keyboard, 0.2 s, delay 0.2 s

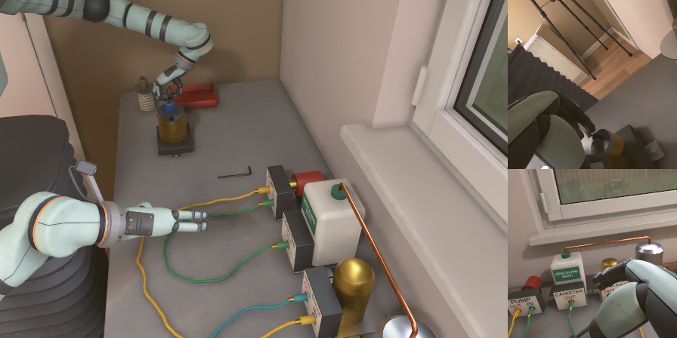R -127 505 503, 21 61 76, 97 -2 -25, 81, tips 13 -10 103, 18 89 104, 3 90 105. L -246 637 1103, 0 100 0, 91 0 41, 5, tips 15 -27 90, 15 -52 92, 5 -37 61. Base. Camera 751, 1 63 78, 100 -1 0

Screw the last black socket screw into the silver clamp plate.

L> w1 q25
